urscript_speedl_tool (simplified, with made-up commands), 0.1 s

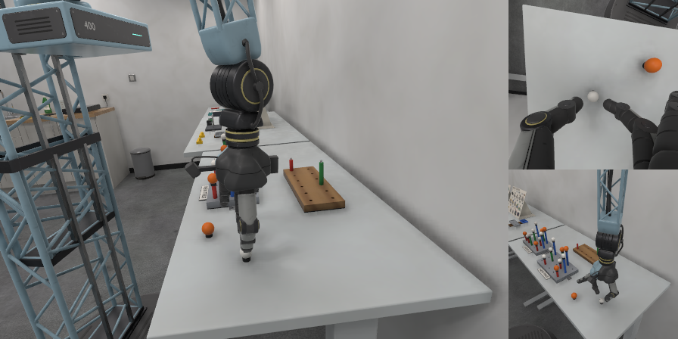R -43 299 505, -7 100 -1, -17 0 99, 35, tips 0 -30 176, 30 125 157, 0 28 178, -30 125 157. Camera 364, -3 32 95, 100 8 0

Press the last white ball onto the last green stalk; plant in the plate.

speedl(in_tool([-0.012, 0.002, 0.076, 0.00, 0.00, 0.00]), a=5)
rq_move(209)
set_thumb([0.000, -0.029, 0.010])
set_index([0.000, 0.000, -0.010])
set_middle([0.000, 0.059, 0.020])
set_ring([0.000, 0.008, -0.012])
